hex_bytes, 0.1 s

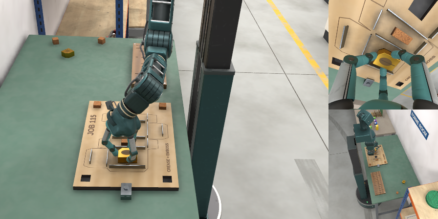R -71 811 882, 3 100 1, 100 -3 4, 41, tips 0 -25 152, 27 15 152, -26 15 152. Base. Camera 853, 4 59 81, 100 -6 0

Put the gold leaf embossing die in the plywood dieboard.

8007FD825800800800D328007F1803800800800800800800800800800
